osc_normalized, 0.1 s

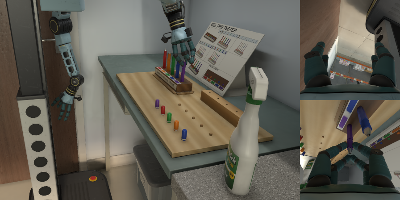R 499 -242 1060, 23 -35 -91, 84 54 1, 9, tips 18 -13 130, 19 12 130, -19 6 131, -19 -5 131. L -20 283 643, -51 8 -86, 27 -93 -25, 112, tips 19 66 131, 19 -66 131, -19 -66 131, -19 66 131. Base. Camera 15 -1149 1323, 32 86 -40, 94 -32 5

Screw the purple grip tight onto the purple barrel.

[-0.021, 0.002, 0.001, -0.003, 0.002, -0.350, 1.00, 0.000, 0.000, 0.000, 0.000, 0.000, 0.000, 0.000, 0.000, 0.000, 0.000, 0.000, 0.000, 0.000, 0.000, 0.000, 0.000, 0.000, 0.000, -1.00, 0.000, 0.000, 0.000, 0.000, 0.000, 0.000, 0.000, 0.000, 0.000, 0.000, 0.000, 0.000, 0.000, 0.000, 0.000]
